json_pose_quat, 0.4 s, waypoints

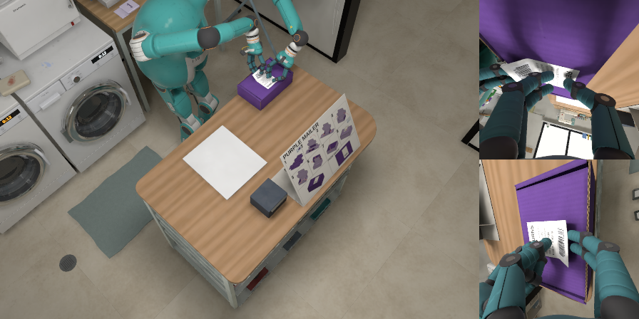R 436 73 987, 39 -33 -86, -87 17 -46, 26, tips 0 -20 146, 12 20 147, -12 25 147. L 511 79 977, -29 -55 -78, 95 -21 -21, 14, tips 0 15 145, 12 -16 146, -12 -16 147. Base. Camera 1143 -1110 2575, -29 39 -87, 84 53 -4
{"right": {"position": [0.436, 0.073, 0.987], "rotation": [0.058, -0.588, 0.764, -0.258], "gripper": 0.026, "thumb": [0.000, -0.020, 0.146], "index": [0.012, 0.020, 0.147], "middle": [-0.012, 0.025, 0.147]}, "left": {"position": [0.511, 0.079, 0.977], "rotation": [0.118, 0.716, 0.616, -0.307], "gripper": 0.014, "thumb": [0.000, 0.015, 0.145], "index": [0.012, -0.016, 0.146], "middle": [-0.012, -0.016, 0.147]}, "base": [0.000, 0.000, 0.000]}

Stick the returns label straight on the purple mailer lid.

{"right": {"position": [0.432, 0.074, 0.988], "rotation": [0.057, -0.589, 0.764, -0.257], "gripper": 0.023, "index": [0.012, 0.020, 0.146], "middle": [-0.012, 0.020, 0.147]}, "left": {"position": [0.510, 0.079, 0.971], "rotation": [0.114, 0.715, 0.618, -0.308], "gripper": 0.024, "thumb": [0.000, 0.025, 0.148]}}
